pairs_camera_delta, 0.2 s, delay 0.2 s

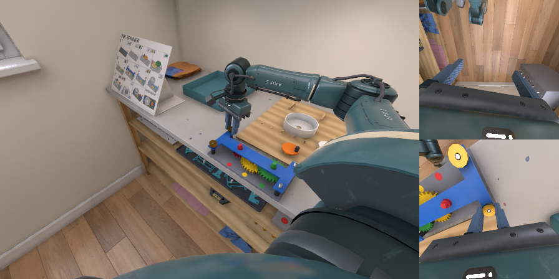R 80 -40 636, 0 75 67, -57 -55 61, 25. L -370 248 179, 0 75 67, -81 39 -44, 110. Base. Head -36 42. Camera 454, 0 -75 -67

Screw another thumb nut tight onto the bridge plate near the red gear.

R: position x=-1 y=+0 z=+0 rotation rx=-0.5 ry=+37.5 rz=+33.4 grip=-11 | L: position x=+0 y=+0 z=+0 | base forward=+0 left=+0 turn_left=+0.0
